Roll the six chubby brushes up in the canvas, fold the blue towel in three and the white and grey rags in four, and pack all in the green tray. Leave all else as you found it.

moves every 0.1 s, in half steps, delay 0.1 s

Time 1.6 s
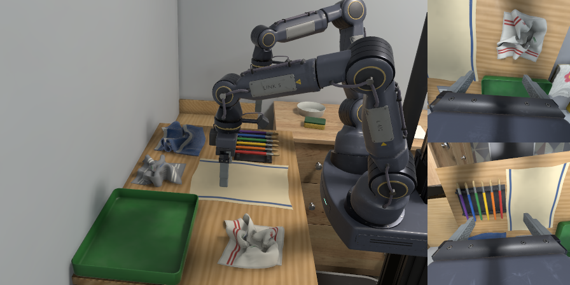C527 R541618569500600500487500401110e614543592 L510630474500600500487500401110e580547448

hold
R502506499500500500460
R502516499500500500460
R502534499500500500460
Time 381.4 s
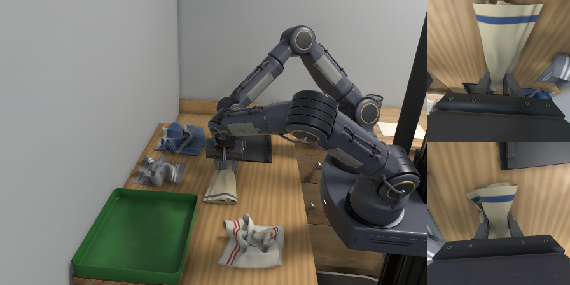C527 R515670540500600500599500486038e570562569 L513656525507588546401500514040e552573440

L501498498496500501540
L500500494492500500540
L501500487486500502540
L501502481480500503540
L502504479474500505540
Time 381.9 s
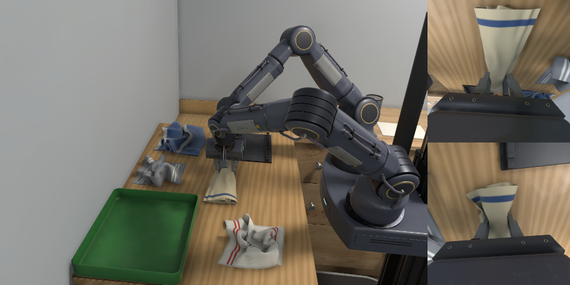C527 R515670540500600500599500486038e570562569 L512656523506591540401500514049e553570443

L500508477472500503535
L499514482478500502500
R502502499 L501520487484500502500
L502524493490500503500
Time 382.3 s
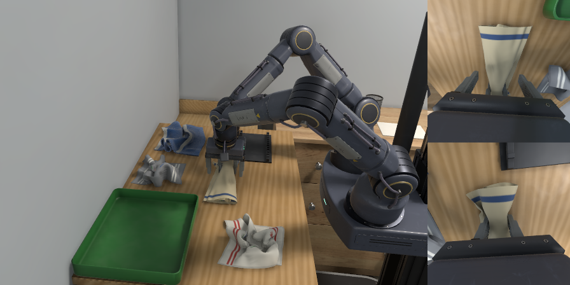C527 R515670540500600500599500486038e570562569 L512658519504597524401500514091e553568449

L503524497494500502500
L502524499
L502522499
L502520499
